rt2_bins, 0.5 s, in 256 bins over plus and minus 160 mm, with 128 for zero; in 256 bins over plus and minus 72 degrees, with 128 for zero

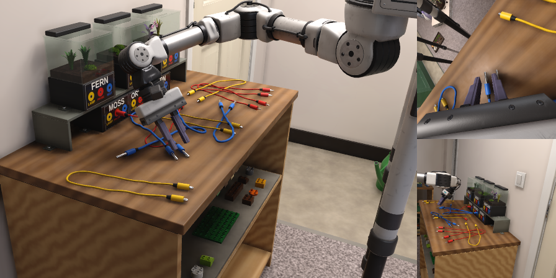R 614 168 38, -54 1 -84, 50 81 -31, 24. Camera 166 1032 525, 35 -83 -44, -91 -42 5

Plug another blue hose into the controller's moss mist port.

0 135 112 127 149 111 127 199
